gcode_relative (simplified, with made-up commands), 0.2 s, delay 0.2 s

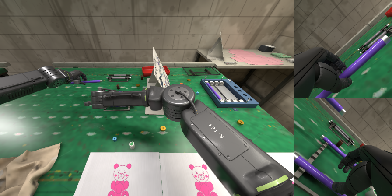R 564 201 56, 26 0 -96, 96 1 26, 27, tips 12 19 104, 20 59 105, 5 60 105, -9 34 56, -18 33 50. L 655 392 130, 37 0 -93, -93 -2 -37, 9, tips 14 -31 104, 18 -53 104, 3 -53 103, -8 -34 56, -18 -33 50. Base. Head 0 42. Camera 138 3 468, 74 0 -67, 0 -100 0

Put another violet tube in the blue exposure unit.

T1 G91 G1 X-0.1 Y-5.9 Z-6.9 A0.0 B0.0 C0.0 S27.3
T2 G91 G1 X0.0 Y0.0 Z0.0 A0.0 B0.0 C0.0 S0.0
